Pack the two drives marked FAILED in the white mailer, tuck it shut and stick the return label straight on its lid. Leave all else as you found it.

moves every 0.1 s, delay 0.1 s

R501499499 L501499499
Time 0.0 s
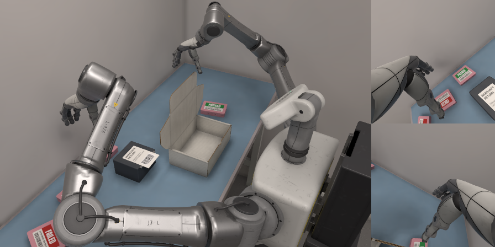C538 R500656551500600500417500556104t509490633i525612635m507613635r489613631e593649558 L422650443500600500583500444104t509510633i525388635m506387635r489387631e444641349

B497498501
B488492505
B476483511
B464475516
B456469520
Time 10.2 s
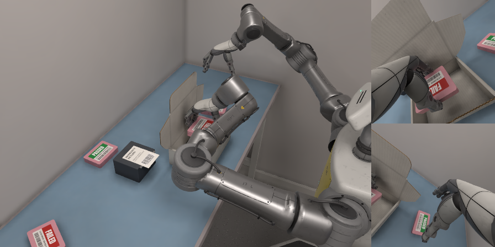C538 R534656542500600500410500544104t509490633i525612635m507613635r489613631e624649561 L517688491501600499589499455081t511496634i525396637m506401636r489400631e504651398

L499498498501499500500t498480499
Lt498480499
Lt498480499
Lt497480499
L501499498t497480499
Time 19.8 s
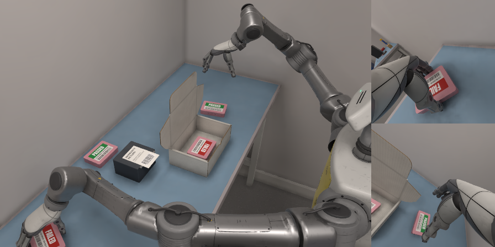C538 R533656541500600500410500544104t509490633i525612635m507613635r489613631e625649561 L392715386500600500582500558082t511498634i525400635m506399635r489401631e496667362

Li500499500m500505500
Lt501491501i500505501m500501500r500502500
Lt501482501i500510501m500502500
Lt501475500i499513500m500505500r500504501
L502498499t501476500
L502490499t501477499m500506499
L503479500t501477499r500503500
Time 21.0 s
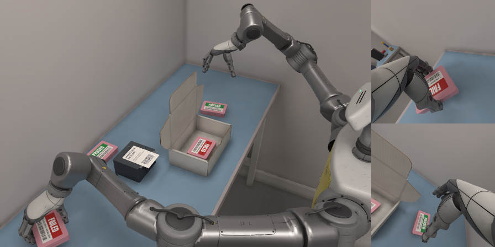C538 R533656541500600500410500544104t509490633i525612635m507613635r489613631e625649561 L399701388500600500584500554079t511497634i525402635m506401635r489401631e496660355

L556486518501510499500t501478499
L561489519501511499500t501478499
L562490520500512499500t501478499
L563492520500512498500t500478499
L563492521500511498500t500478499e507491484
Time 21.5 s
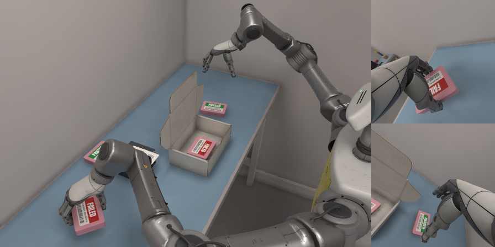C538 R534656541500600500410500544104t509490633i525612635m507613635r489613631e625649561 L428695399498600500593502537079t511497634i525402635m506401635r489402631e502654334

L563491521500511498500t500478499e506490488
L562490520500512498500t500478499e505490492
L562491520500512498500t500478499
L563491520500511499500t500478499
L562491522500511499500t500478499
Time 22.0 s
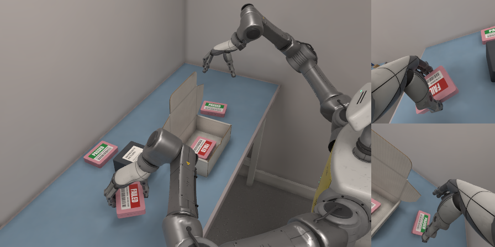C538 R534656541500600500410500544104t509490633i525612635m507613635r489613631e625649561 L459691409499600500598501518079t511497634i525402635m506401635r489402631e505650327

L561491523500512498500t500478499
L558492526500512498500t500478499
L553493531500512499500t500478499e493492526
L545495539500511499500t500478499e490493537
L539496548500511499500t500478499e488495547
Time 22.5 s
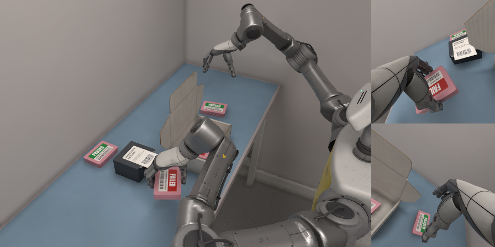C538 R534656541500600500410500544104t509490633i525612635m507613635r489613631e625649561 L487688424499600500600501498079t511497634i525402635m506401635r489402631e504646332

L533498555500512499500t500478499e489498555
L529499558500512499500t500478499
L527499559500512499500t500478499e498491557
L526499559501511499500t500478499e503486555
L526498559501511500500t500478499e504491553
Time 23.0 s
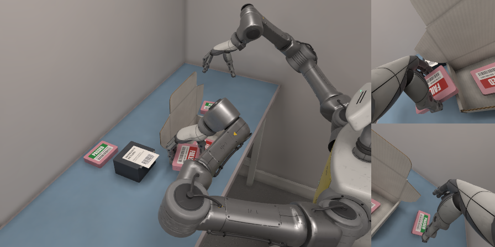C538 R533656541500600500410500544104t509490633i525612635m507613635r489613631e625649561 L502687453500600499598500478079t511497634i525402635m506401635r489402631e499643359

L526498558501511500500t500478499e505499553
L525498557501511500500t500478499e508502553
L523499553501511500500t500478499e510503548
L519499545501509500500t500478499e510503540
L516499535502507500500t500478499e509503531
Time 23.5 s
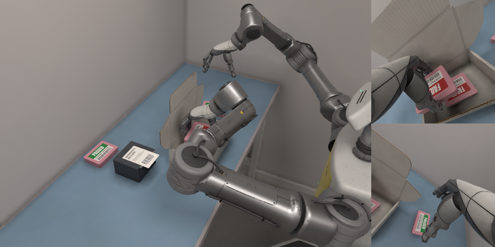C538 R534656542500600500410500544104t509490633i525612635m507613635r489613631e625649561 L514687482500600499591499460079t511497634i525402635m506401635r489402631e503640387

L509499520502504500500t500478499
L503498507t499478499
L500498500t499478499
Lt499478499
Lt499478499
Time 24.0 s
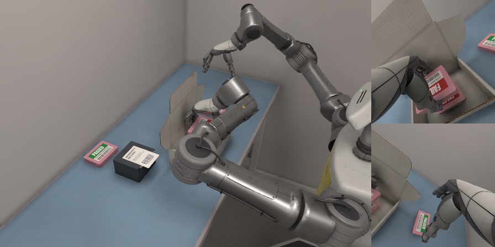C538 R534656541500600500410500544104t509490633i525612635m507613635r489613631e625649561 L517687490500600500590500455079t511497634i525402635m506401635r489402631e505641395

Lt499478499
L500499498t499478499i500513500
L499499498t499478499
Lt499478499
Lt499478499i499512500
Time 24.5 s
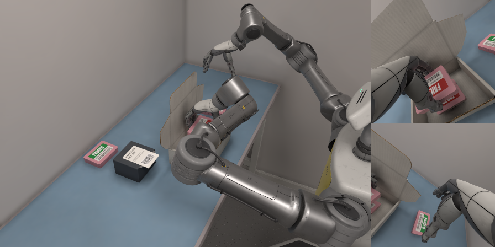C538 R534656541500600500410500544104t509490633i525612635m507613635r489613631e625649561 L517687490500600500590500455079t511497634i525402635m507402635r489402631e505641395

Lt499478499
Lt499478499
L500504498t499478499
L500514498t499478499
L500525498t499478499
L500533499t499478499
L501534499500501501500t499478499
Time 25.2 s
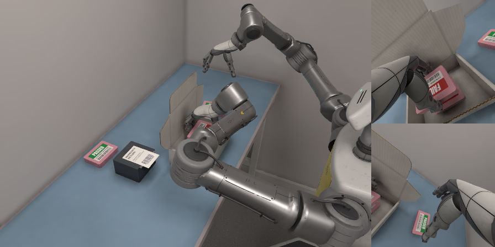C538 R534656541500600500410500544104t509490633i525612635m507613635r489613631e625649561 L517695490500600500589500455079t511497634i525402635m507402635r489402631e504644395

L501530498t499478499
L501523498t499478499
L501516499t499478499
L501509499t499478499
L500503499t499478499
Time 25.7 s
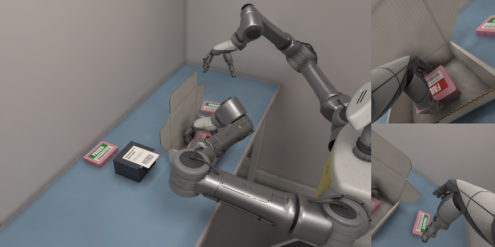C538 R534656541500600500410500544104t509490633i525612635m507613635r489613631e625649561 L517708490500600500589500455079t511497634i525402635m507402635r489402631e502654396

Lt499478499
Lt499478499
Lt499478499
Lt499488500i500507500m500503500r500502500
Lt500499500i500501500m500501500r500501500
Lt500501500i500499500m500499500r500499500
hold
Li500499500m500499500r500498500
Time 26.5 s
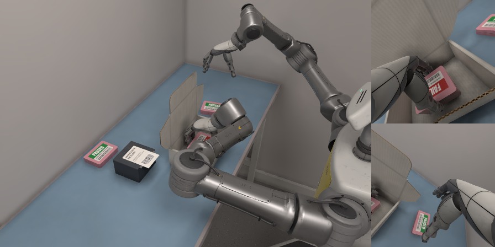C538 R534656541500600500410500544104t509490633i525612635m507613635r489613631e625649561 L517709490500600500589500455082t511499633i525401635m507401635r489401631e502654396

Lt500500501i500499500m500498500r500498500
Lt499504500i500495500m500495500r500495500
Lt499506500i500494500m500494500r500494500
Lt499504500m500496500
Lt500501500
L501495498t500499500e501495500
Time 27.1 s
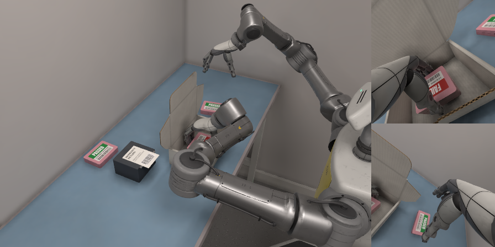C538 R534656541500600500410500544104t509490633i525612635m507613635r489613631e625649561 L517709490499600500589500455094t510505634i525395635m507394636r489394631e502654396

L501484498500499500500
L500472499
L500461499
L501457499500500499500
L501459499
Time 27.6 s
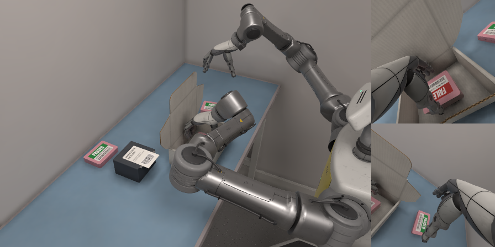C538 R534656541500600500410500544104t509490633i525612635m507613635r489613631e624649561 L517699490499600500590500456094t510504634i525394635m507394636r489394631e503648396

L500469498e505481499
L500483499
hold
hold
hold
